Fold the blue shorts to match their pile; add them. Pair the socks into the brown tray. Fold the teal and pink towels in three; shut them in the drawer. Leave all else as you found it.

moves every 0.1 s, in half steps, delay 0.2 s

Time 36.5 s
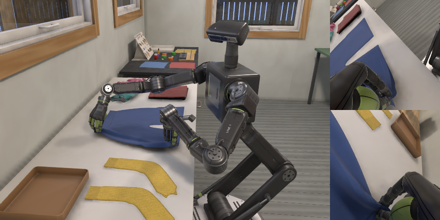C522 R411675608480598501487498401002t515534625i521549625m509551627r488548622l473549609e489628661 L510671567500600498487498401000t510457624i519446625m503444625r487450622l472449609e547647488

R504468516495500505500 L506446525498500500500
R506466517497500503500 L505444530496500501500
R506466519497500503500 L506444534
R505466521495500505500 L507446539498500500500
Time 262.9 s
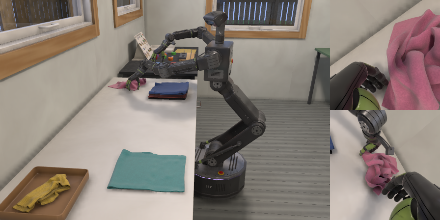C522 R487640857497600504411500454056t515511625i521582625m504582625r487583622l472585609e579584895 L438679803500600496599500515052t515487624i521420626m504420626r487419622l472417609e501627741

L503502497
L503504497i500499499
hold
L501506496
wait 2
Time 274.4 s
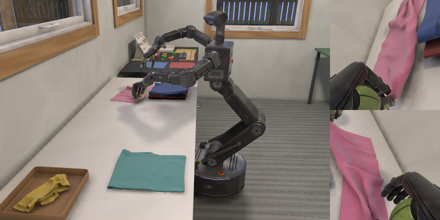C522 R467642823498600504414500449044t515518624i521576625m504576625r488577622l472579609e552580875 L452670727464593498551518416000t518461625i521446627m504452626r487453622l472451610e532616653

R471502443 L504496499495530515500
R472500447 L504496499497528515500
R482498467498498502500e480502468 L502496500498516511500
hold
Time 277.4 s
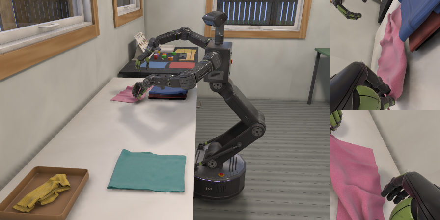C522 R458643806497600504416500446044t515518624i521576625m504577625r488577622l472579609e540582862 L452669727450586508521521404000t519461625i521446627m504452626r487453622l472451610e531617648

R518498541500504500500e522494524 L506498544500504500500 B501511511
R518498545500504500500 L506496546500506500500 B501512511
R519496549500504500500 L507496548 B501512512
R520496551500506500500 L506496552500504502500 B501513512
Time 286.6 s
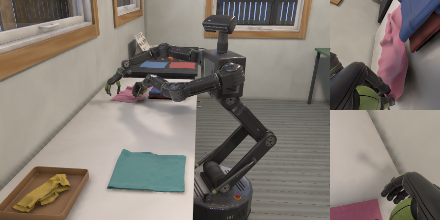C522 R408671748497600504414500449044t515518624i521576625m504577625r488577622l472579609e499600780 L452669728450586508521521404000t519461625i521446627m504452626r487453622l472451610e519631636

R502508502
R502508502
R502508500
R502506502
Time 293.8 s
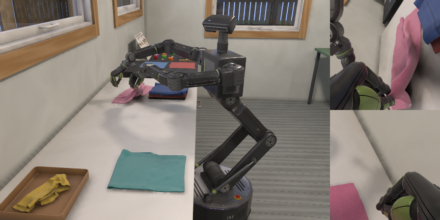C522 R413657753491600501413492451000t512549622i522546624m503553627r488550622l472552609e508595791 L448650723455589508521519404000t519461625i521446627m504452626r487453622l472451610e515614632

R512448506497500505500t502497500i501504501 L493456487499502496500e499474506
R511446504495502505500i502504501e517486512 L493456487499500496500e500472508
R512446506495502507500i502504502m500499500 L493456485499500496500e500464508
R511448504497502507500 L493456485501500496500e502466508
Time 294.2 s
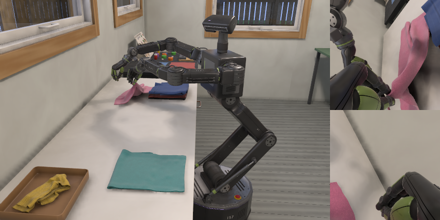C522 R415646755486599498413487452000t512547620i522546624m503553626r487551622l472553609e512592795 L446641720458591508521519404000t519461625i521446627m504452626r487453622l472451610e515607632

R511450504497502505500 L493456485501502496500e502472510
R512450506497502505500 L493458487499502496500e503476514
R509446504497500507500 L493454489499500496500e502474518
R509470502m501499499 L498476490e503484512
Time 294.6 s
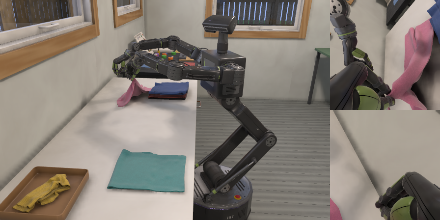C522 R417635756481598496413481454000t513546621i524549625m503552626r487551622l472553609e516590798 L444632718462592509521518404000t519461625i521446627m504452626r487453622l472451610e515600633

L501490496e502496508
L502496498
hold
hold
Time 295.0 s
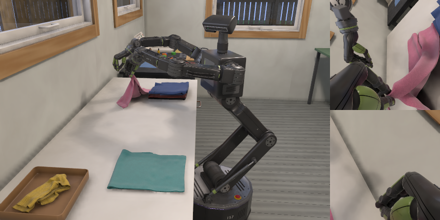C522 R417630757479598495414479454000t513546621i524549625m504552626r487551622l472553609e518588800 L443627716463593508521517404000t519461625i521446627m504452626r487453622l472451610e515596634

hold
L505498497
L505498495
hold
hold
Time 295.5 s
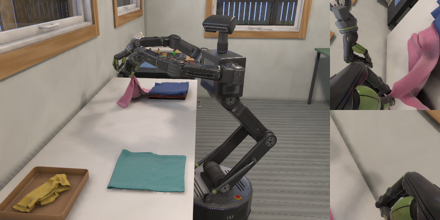C522 R417630756479598495414479454000t513546621i524549625m504552626r487551622l472553609e518588799 L444628716463593508522517404000t519461625i521446627m504452626r487453622l472451610e515596634

hold
R503494497 L504494499
R503482497e498484498 L504482499e499486506
R503464497e498466498 L503466497e499470504
R502450498e498456498 L503452497e499458504
R504446499m500498499e498454498 L503444497e500454508
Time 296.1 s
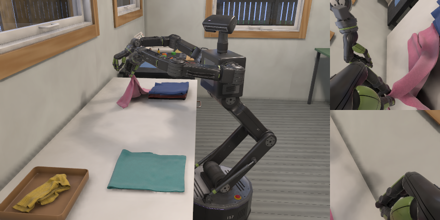C522 R417629757480598495413480454000t513546621i524549625m504552626r487551622l472553609e518587799 L444626716463593508522517404000t519461625i521446627m504452626r487453622l472451610e515595634

R504444499e500454498 L504442499e500452508
R504450499e498458498 L504450499e500454508
R503450497e498458498 L504452499e499456506
R503452497e498456498 L503454497e499458506
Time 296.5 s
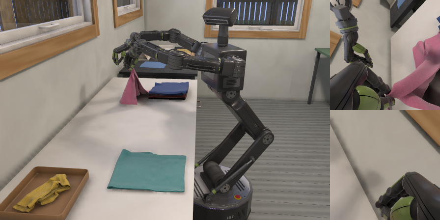C522 R417618756479598495414479454000t513546621i524549625m503552626r487551622l472553609e518577799 L443615716463593508522517404000t519461625i521446627m504452626r487453622l472451610e515585634

R503454497e498456498 L503456497e499458506
R503462497e498460498 L503462497e499462504
R504476499e498470498 L504474499e499474504
R504490499 Le499492506
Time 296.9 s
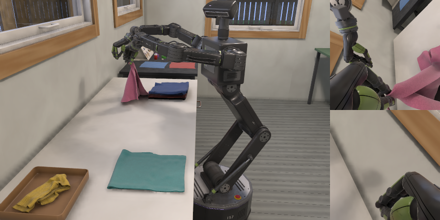C522 R417608756479598495414479454000t513546621i524549625m503552626r487551622l472553609e518567799 L443606716463593508521517404000t519461625i521446627m504452626r487453622l472451610e516575634

hold
hold
hold
hold
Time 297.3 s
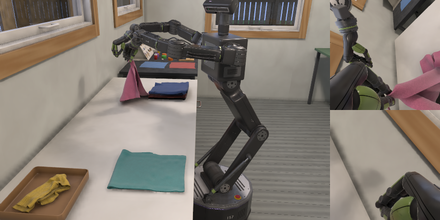C522 R417605756479598495414479454000t513546621i524549625m503552626r487551622l472553609e518563800 L443603716463593508522517404000t519461625i521446627m504452626r487453622l472451610e515571634

R524500497502496498500t501497501i500501500m501500500r500501500l500501500 L499496469499498496500
R545504498503492495500t500487502i502509502m500509501r499509501l498509502 L494496440496496493500
R553506498505492495500t500472503i502524503m499523501r500520501l499522502 L492496428496494493500
R555506498505492495500t501467502i503531503m500527501r500529500l501527500 L495496431496494493500
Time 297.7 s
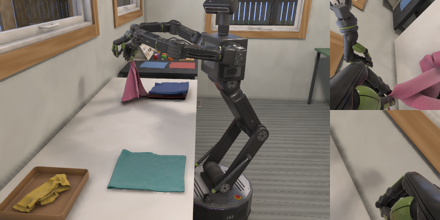C522 R419605756480598495414480453000t513546621i524549625m504552626r487551622l472553609e519563800 L443603714464593508522516404000t519461625i521446627m504452626r487453622l472451610e515571633

R555506498505490493500i500525501m501517499r501521499 L495496431496494491500e504494474
R551506499505490493500i498517497m501510498r500512499l502510498 L493496432496494491500e503492479
R551508501505490493500t501497500i498509498r500504499l501504499 L491496432494494493500e505496478
R553506500505490493500i498508497l500502499 L493496432494494493500e505498478
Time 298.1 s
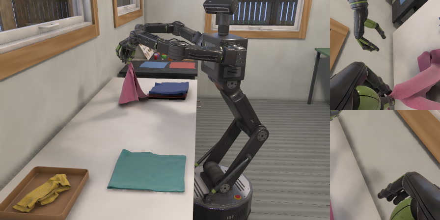C522 R430607757484599497417485447047t513514624i525573629m504578627r487579622l472581611e525566806 L441603699470595504527512405000t519461625i521446627m504452626r487453622l472451610e516571624

R553508498505490493500i498502498 L493496432496494491500e503500485
R551506499505490493500 L493496432496494491500e502498489
R551506499505490493500 L493498434496494491500e506496488
R553508498505492493500 L493498432496494493500
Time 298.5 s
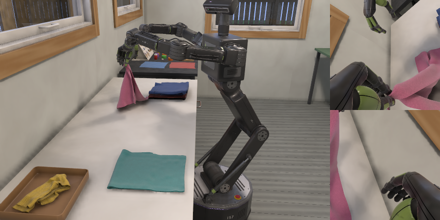C522 R441610757489599500420491440058t514510624i522584627m504582625r487583622l473584609e531569810 L439602684475597499532507406000t518461625i521446627m504452626r487453622l472451610e517570618

R553506498505492493500t501501501 L493496432494494493500
R549506499505490493500 L494496436494494493500
R531502499 L497496462
L501498485500500498500
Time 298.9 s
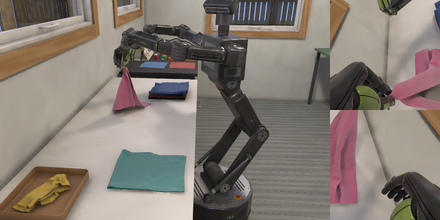C522 R453612757494600503424497435057t515511624i522583626m504582625r487583622l472585609e536574813 L437603669482598495537502407000t518461625i521446627m504452625r487453622l472451610e518569615

L503498497
R502498498
hold
hold
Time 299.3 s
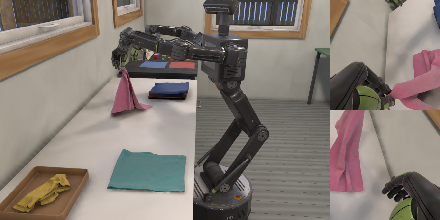C522 R456612758496600504426499433056t515511625i522583626m504582625r487583622l472585609e538575814 L436603664484599494538500407000t518461625i521446627m504452625r487453622l472451610e518569614

B501504498
B503514494
B506528488
B509541483
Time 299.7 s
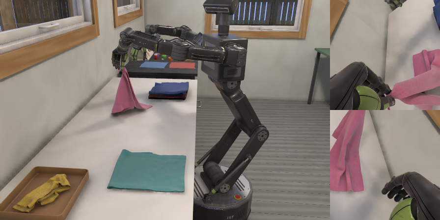C522 R456613757496600503426499433056t515512625i522583626m504582625r487583622l472585609e538575813 L436602664484598494538500407000t518461625i521446627m504452625r487453622l472451610e518569614

B512550478
B513555476
B514557475
B513552477
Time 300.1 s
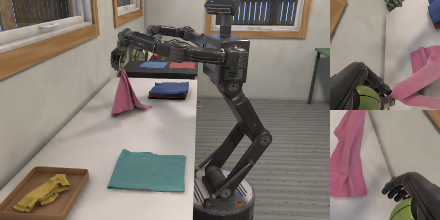C522 R460612747496600504423500437056t515512625i522583626m504582625r487583622l472585609e544574799 L436602655483598494533500406000t519461625i521446627m504452625r487453622l472451610e515569600

B510544481
B507532486
B504518492
hold
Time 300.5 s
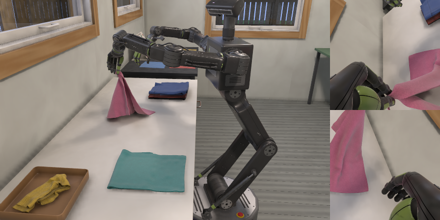C522 R464612731497600504418500442056t515512625i522583626m504582625r487583622l472585609e552575778 L433603641483599496527501404000t519461625i521446627m504452625r487453622l472451610e509569583

hold
hold
hold
hold
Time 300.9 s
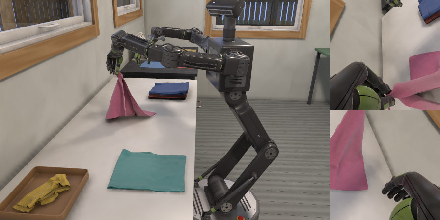C522 R465612729497600504418500443056t515512625i522583626m504582625r487583622l472585609e554575774 L433602640483598496525500403000t519461625i521446627m504452625r487453622l472451610e507569580

hold
hold
hold
hold
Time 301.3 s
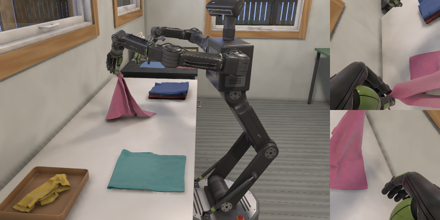C522 R465612729497600504418500443056t515512625i522583626m504582625r487583622l472585609e553575774 L433602640483598496525500403000t519461625i521446627m504452625r487453622l472451610e507569579

L504498499
hold
hold
R503496495
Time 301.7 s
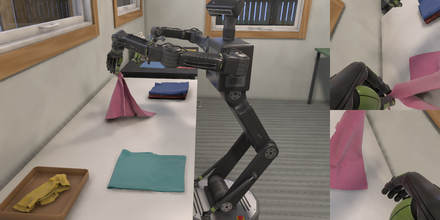C522 R465612730497600504418499443056t515512625i522583626m504582625r487583622l472585609e554575774 L433603640483598496525500403000t519461625i521446627m504452625r487453622l472451610e507569580

L503496497
hold
hold
hold
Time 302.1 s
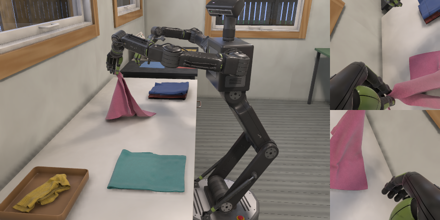C522 R465612729497600504418500443056t515512625i522583626m504582625r487583622l472585609e553575774 L433603640483598496525500403000t519461625i521446627m504452625r487453622l472451610e507569579

hold
hold
hold
hold
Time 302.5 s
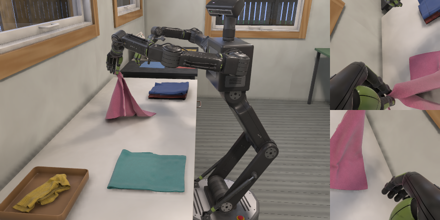C522 R465612730497600504418500443056t515512625i522583626m504582625r487583622l472585609e553575774 L433602640483598496525500403000t519461625i521446627m504452625r487453622l472451610e507569580

hold
hold
hold
hold
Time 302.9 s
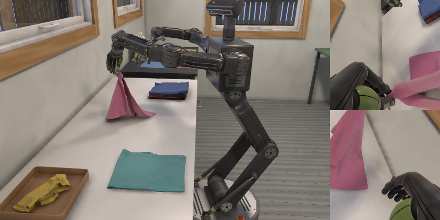C522 R465612729497600504418500443056t515512625i522583626m504582625r487583622l472585609e553575774 L433602640483598496525500403000t519461625i521446627m504452625r487453622l472451610e507569580

hold
hold
hold
hold
